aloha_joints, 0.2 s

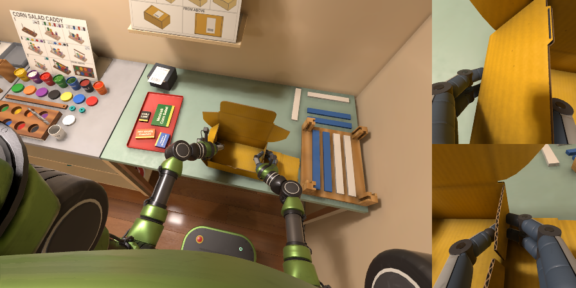R joints -3 -14 87 81 -45 15, 525 -112 35, 88 12 -47, 10 -99 -6, 0, tips 0 -5 145, 12 10 147, -12 8 145. L joints -3 -14 103 53 -59 62, 511 118 72, 65 -9 -76, -2 -99 10, 31, tips 0 17 143, 12 -32 147, -12 -30 146. Torso joints 755. Base. Camera 90 14 892, 45 10 -89, 21 -98 0
[-0.044, -0.240, 1.800, 0.933, -1.022, 1.076, 0.24, 0.000, 0.017, 0.143, 0.012, -0.032, 0.147, -0.012, -0.030, 0.146, -0.046, -0.250, 1.510, 1.417, -0.787, 0.256, 0.00, 0.000, -0.005, 0.145, 0.012, 0.010, 0.147, -0.012, 0.008, 0.145, 0.755, 0.000, 0.000, 0.000]

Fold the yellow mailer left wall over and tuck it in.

[0.007, -0.236, 1.792, 1.057, -1.068, 1.048, 0.16, 0.000, 0.018, 0.143, 0.012, -0.019, 0.145, -0.012, -0.023, 0.145, -0.048, -0.252, 1.517, 1.414, -0.785, 0.262, 0.00, 0.000, 0.019, 0.130, 0.012, -0.011, 0.137, -0.012, -0.010, 0.137, 0.753, 0.000, 0.000, 0.000]
